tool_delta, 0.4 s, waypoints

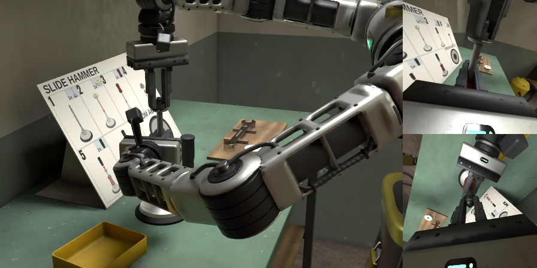R -86 299 1017, 0 100 0, -90 0 -43, 18. L -83 378 1036, 16 2 99, 99 0 -16, 12. Base. Camera 546, 0 34 94, 100 1 0

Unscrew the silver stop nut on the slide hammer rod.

R500501498500500401490 L486500498500498500489
